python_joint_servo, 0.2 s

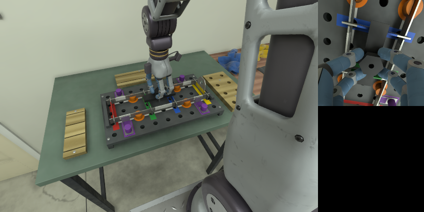R joints -2 14 124 0 42 168, 716 10 69, 0 0 -100, -97 -24 0, 21, tips 19 -18 145, 18 19 145, -18 18 146, -18 -15 146. Torso joints 373. Camera 300 163 461, 64 -23 -73, -34 -94 0
arm.servo_j([-0.027, 0.240, 2.171, -0.005, 0.731, 2.927])
arm.gripper.move(0.021)
arm.move_thumb(0.019, -0.018, 0.145)
arm.move_index(0.018, 0.019, 0.145)
arm.move_middle(-0.018, 0.018, 0.146)
arm.move_ring(-0.018, -0.015, 0.146)
torso.move(0.373)

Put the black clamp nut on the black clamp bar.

arm.servo_j([-0.026, 0.241, 2.171, -0.007, 0.729, 2.926])
arm.gripper.move(0.028)
arm.move_thumb(0.019, -0.023, 0.145)
arm.move_index(0.018, 0.023, 0.145)
arm.move_middle(-0.018, 0.023, 0.146)
arm.move_ring(-0.018, -0.022, 0.146)
